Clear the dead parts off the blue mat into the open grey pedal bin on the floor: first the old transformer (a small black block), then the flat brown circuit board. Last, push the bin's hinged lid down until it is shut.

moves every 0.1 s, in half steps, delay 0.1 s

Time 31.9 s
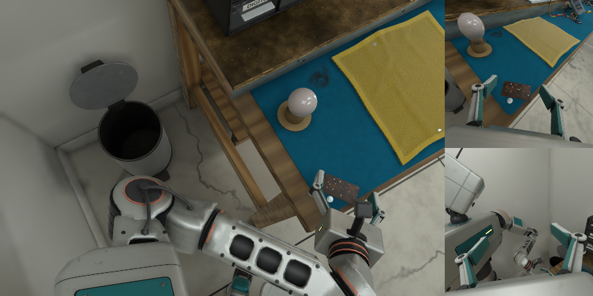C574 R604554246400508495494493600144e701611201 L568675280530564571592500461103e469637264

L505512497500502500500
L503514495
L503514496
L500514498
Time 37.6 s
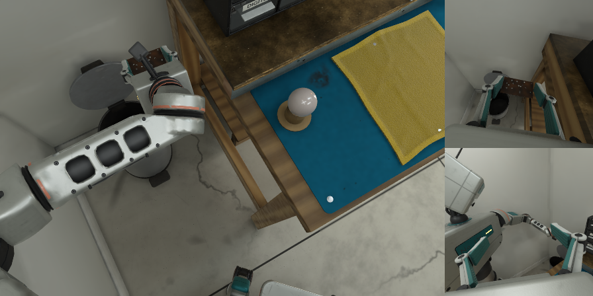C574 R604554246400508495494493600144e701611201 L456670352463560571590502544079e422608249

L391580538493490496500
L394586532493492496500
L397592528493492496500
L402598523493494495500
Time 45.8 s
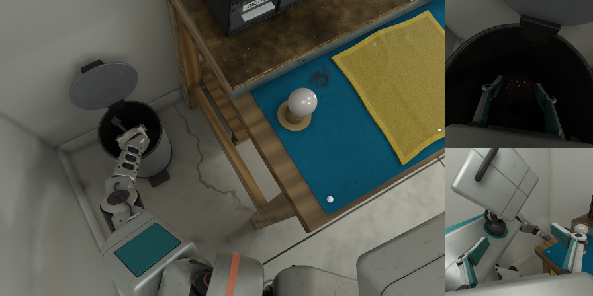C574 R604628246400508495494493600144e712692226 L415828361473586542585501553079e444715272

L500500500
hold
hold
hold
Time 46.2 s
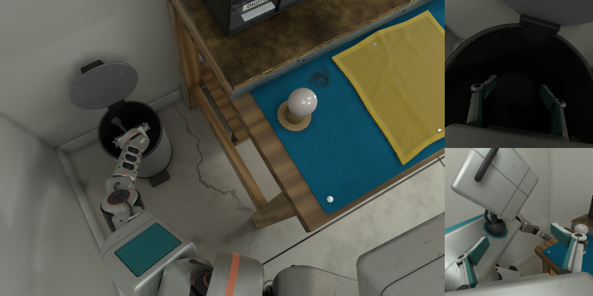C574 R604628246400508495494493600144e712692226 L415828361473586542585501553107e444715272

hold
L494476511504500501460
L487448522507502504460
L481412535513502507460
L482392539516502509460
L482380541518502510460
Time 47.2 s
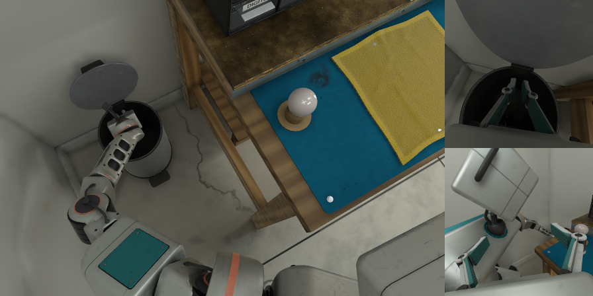C574 R604628246400508494494493600144e712692226 L411797371467576556586500552000e426698265

L495368517516498509500
L497368514516498509500
L495368513515498507500
L493370513515500507500
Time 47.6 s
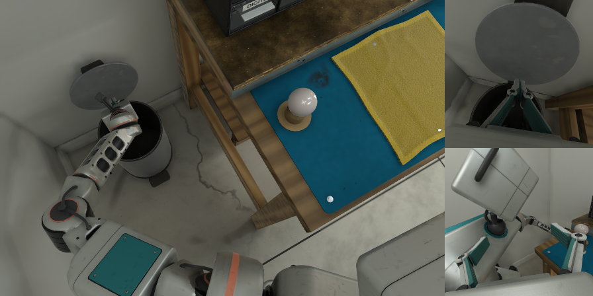C574 R604628246400507494494493600144e712692226 L410775374462568563585499553000e419685262

L490368518513500507500
L485372524511500506500
L481374533509500504500
L471384543505502503500
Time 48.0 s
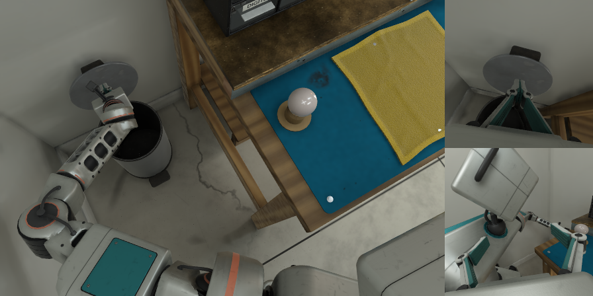C574 R604628246400507494494493600144e712692226 L408752378459562567585498553000e416674260

L467396553504504503500
L462426558500506502500
L462456560498506500500
L468488551496506499500
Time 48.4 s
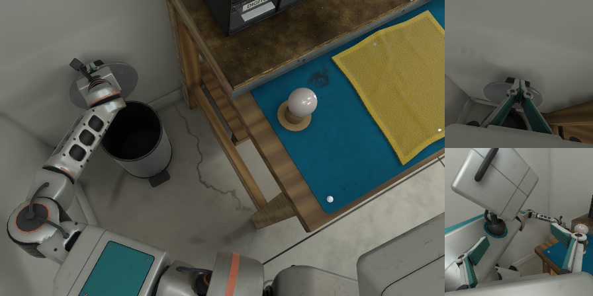C574 R604628246400508495494493600144e712692226 L402736386460560569586499551000e416673262

L478508540496506499500
L487520526
L493528513
L497536505
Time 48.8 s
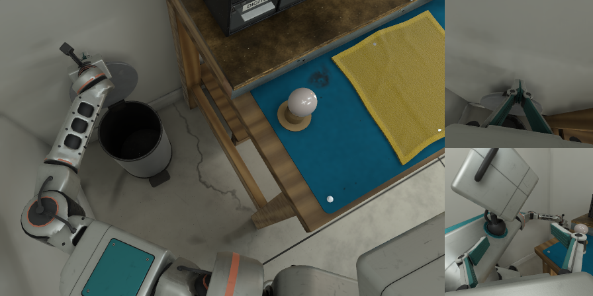C574 R604628246400508495494493600144e712692226 L398737393463562569588499548000e419678266

L500540500
L501540494
L507538487
L513532478
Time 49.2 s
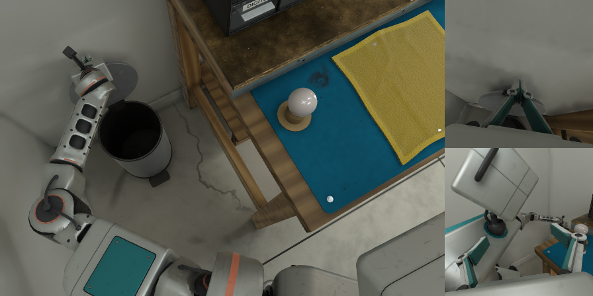C574 R604628246400508495494493600144e712692226 L398743393462562569588499548000e420681266

L518530469
L522520460
L526512450
L532510441
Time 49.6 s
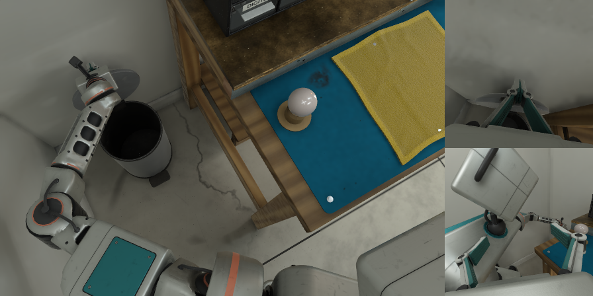C574 R604628246400508495494494600144e712692226 L401747387462562569588499548000e418678262

L538514432498500500500
L544520423
L548528414
L548538410
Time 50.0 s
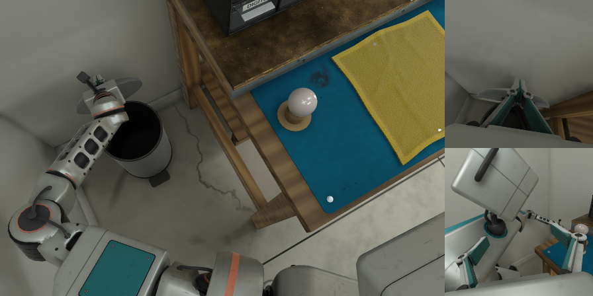C574 R604628246400508494494493600144e712692226 L409750374462562569588500548000e414669257

L548544410
L545550415
L542552421
L538552434
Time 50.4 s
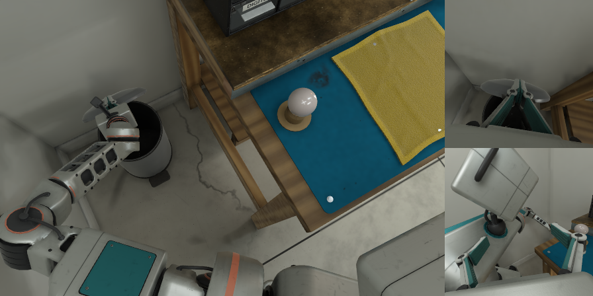C574 R604628246400508494494494600144e712692226 L416757360462562569588500548000e413664256

L529544449
L518528469
hold
hold
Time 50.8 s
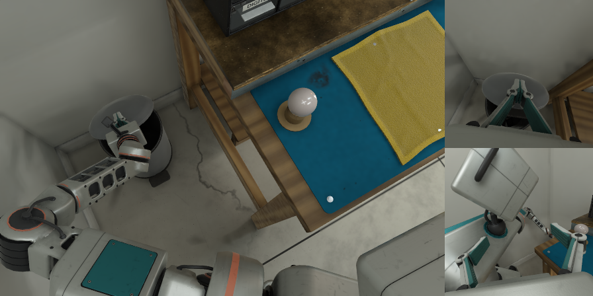C574 R604628246400508495494493600144e712692226 L421764352462562569588500548000e413665255

hold
hold
hold
L500500502
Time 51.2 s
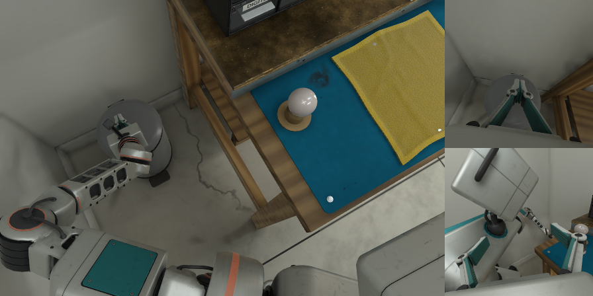C574 R604628246400508495494493600144e712692226 L421764352463562569588500548000e413665255

hold
L500500502
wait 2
L514480493500500500540
L528456483500500500540
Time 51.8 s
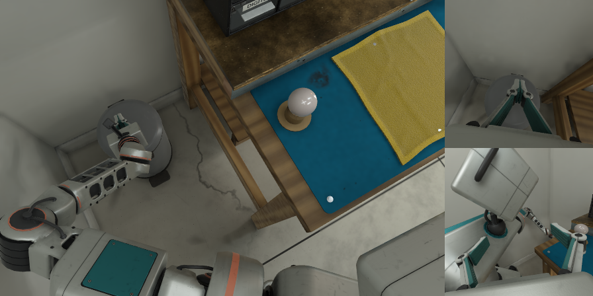C574 R604628246400508495494494600144e712692226 L421764352463562569588500548000e413665255

L542430472500500500540
L548418465500500500540
L548420465500500500540e500432490
L545428468500500500540e500444488
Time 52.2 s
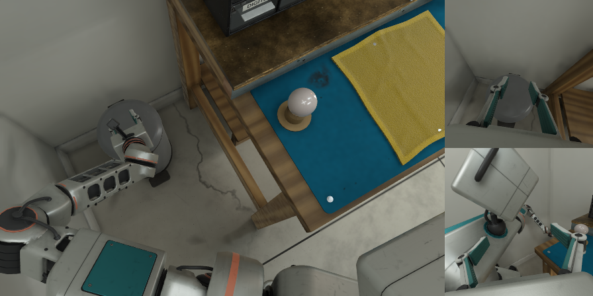C574 R604628246400508494494493600144e712692226 L429751347463562569588499548079e413653255

L538440475500500500540
L529454479500500500540
L517472487500500500537
hold
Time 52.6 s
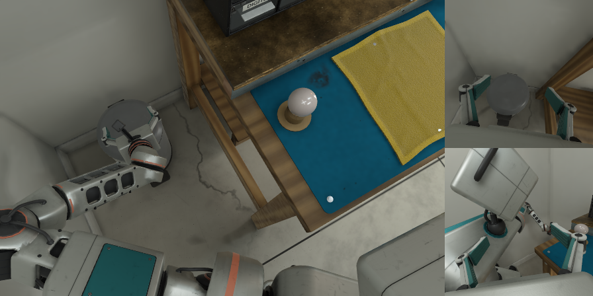C574 R604628246400508494494494600144e712692226 L435742343463562569588499548144e413647253

hold
hold
hold
hold
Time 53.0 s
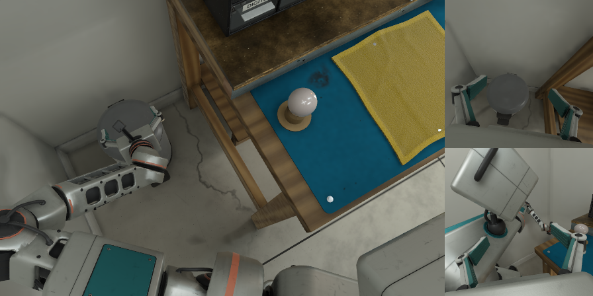C574 R604628246400508495494493600144e712692226 L435742342463562569588499548144e413646253

hold
hold
hold
hold
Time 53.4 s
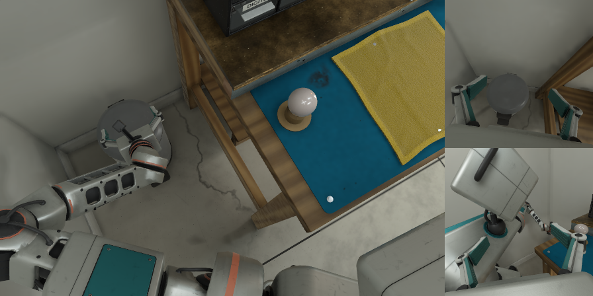C574 R604628246400508495494493600144e712692226 L435742342463562569588499548144e413646253

done
